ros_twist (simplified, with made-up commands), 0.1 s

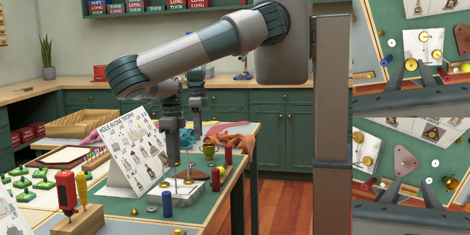R 403 -120 168, 0 -1 -100, 18 -98 1, 56. L 400 181 156, 0 0 -100, 1 -100 0, 41. Base. Camera -126 1547 642, 34 -91 -22, -94 -34 -6

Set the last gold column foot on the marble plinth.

right_twist: {linear: {x: 0.000, y: 0.000, z: 0.000}, angular: {x: 0.00, y: 0.00, z: 0.00}}
right_gripper: {position: 0.056}
left_twist: {linear: {x: 0.005, y: -0.003, z: -0.202}, angular: {x: 0.00, y: 0.00, z: 0.00}}
left_gripper: {position: 0.031}
cmd_vel: {linear: {x: 0.000, y: 0.000}, angular: {z: 0.00}}
